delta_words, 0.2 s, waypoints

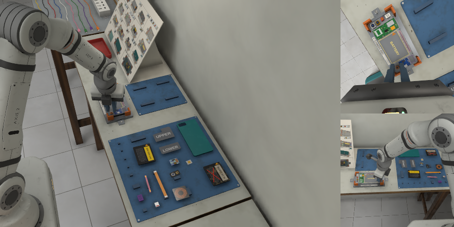R -204 922 936, 0 98 17, 100 1 -5, 14. Camera 965, 1 71 70, 100 -2 0

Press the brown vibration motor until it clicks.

R right 3 down 1 tipnear 10 cw 1 close 7
